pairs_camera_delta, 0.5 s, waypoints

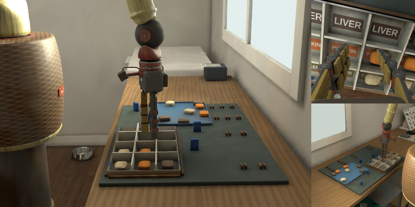R -12 75 1184, 1 96 27, 24 26 -94, 52. Camera 487, -2 -96 -28

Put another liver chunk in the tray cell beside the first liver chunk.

position x=+51 y=-32 z=+108 rotation rx=-0.4 ry=-32.7 rz=-9.3
